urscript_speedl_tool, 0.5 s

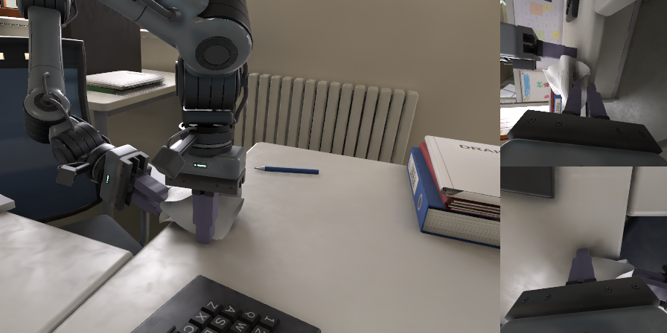R -42 277 455, 1 100 0, -98 1 20, 0. L -111 288 540, 85 28 -45, -25 96 13, 14. Base. Camera 291, 3 36 93, 100 -7 0

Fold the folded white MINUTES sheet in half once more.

speedl(in_tool([0.000, 0.000, 0.000, 0.00, 0.00, 0.00]), a=5) # right
rq_move(255) # right
speedl(in_tool([0.013, -0.001, 0.002, -0.01, 0.00, 0.01]), a=5) # left
rq_move(219) # left
set_base([0.000, 0.000, 0.000])
